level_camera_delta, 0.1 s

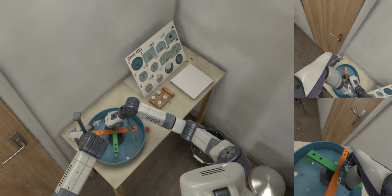R -176 1343 628, -1 100 -1, -99 -1 -13, 9, tips 17 29 107, 18 63 108, 6 44 68, -10 41 60, -21 40 55. L -234 978 469, 17 63 76, 89 -42 15, 96, tips 15 12 123, 21 -106 124, 4 -106 125, -13 -107 122, -28 -104 102. Camera 1470, 0 85 52, 100 0 0

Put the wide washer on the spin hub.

R500505500500500500496t500502498i501496498m500500500r500500500l500500500 L500500500
